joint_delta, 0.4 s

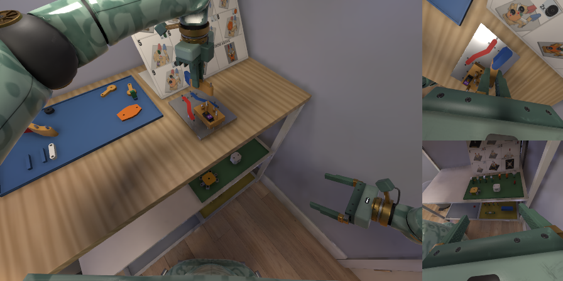R joints -28 57 8 107 134 -40 98, 381 -344 697, 55 65 -52, 77 -64 2, 110. L joints 107 6 -89 54 130 -114 -31, 630 49 913, -1 1 -100, 89 -46 -1, 13. Torso joints 213. Base. Camera 195 1 1235, 57 1 -82, 2 -100 0

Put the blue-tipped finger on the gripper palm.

R500499501500501499499500 L458461495441448551505487 B500500500
